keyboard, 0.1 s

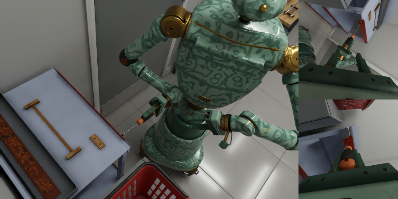R 112 927 548, -70 1 -72, 2 -100 -4, 32. L 296 802 467, -74 60 29, -59 -80 13, 50. Base. Camera 1838, 12 81 57, 99 -14 0

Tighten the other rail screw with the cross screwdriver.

R> k9 l9 x9
